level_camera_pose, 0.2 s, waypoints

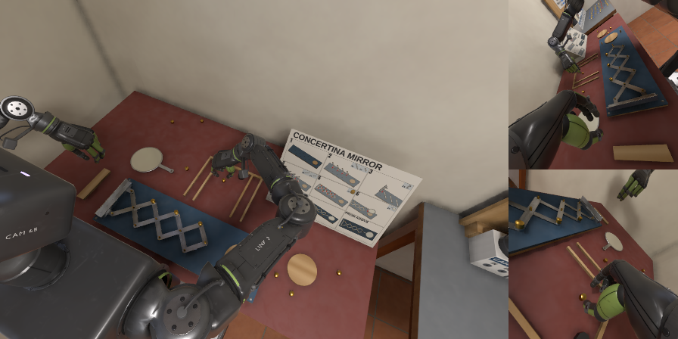R -78 796 486, -3 100 0, -99 -3 11, 16, tips 15 25 124, 15 68 126, 6 44 74, -10 40 66, -22 39 60. L -512 679 468, 1 100 0, -100 1 7, 22, tips 15 -29 124, 24 -65 125, 6 -66 125, -10 -40 66, -22 -39 60. Base. Camera 838, 5 84 54, 100 -6 0
R481699371497600500401497511016t500500500i500500500m500500500r500500500l500500500 L372670367501600500400501507022t500500500i500500500m500500500r500500500l500500500 B500500500

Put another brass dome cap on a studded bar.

hold
